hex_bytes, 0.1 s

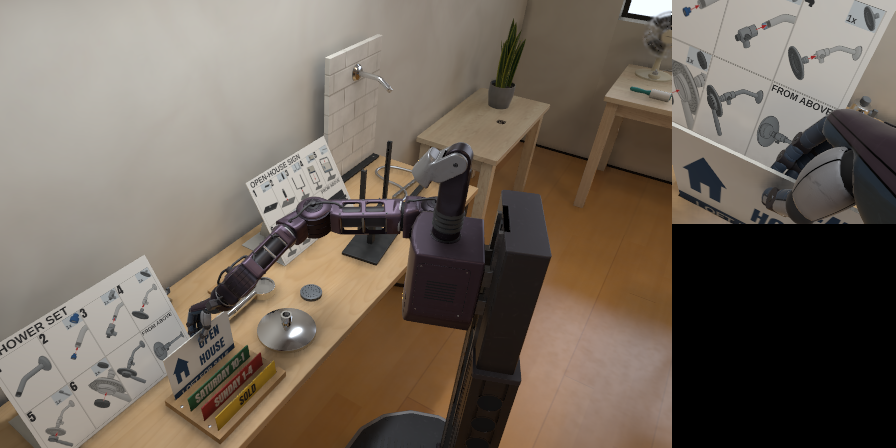R -314 1019 948, -16 91 -39, -82 10 57, 8, tips 13 30 104, 17 51 105, 3 50 106, -10 47 103, -23 49 92. Base. Camera 1161, 2 58 82, 100 -3 0

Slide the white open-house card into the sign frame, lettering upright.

800800800800800800FDC8008008008008008008007E77F6800800800800800800800800800
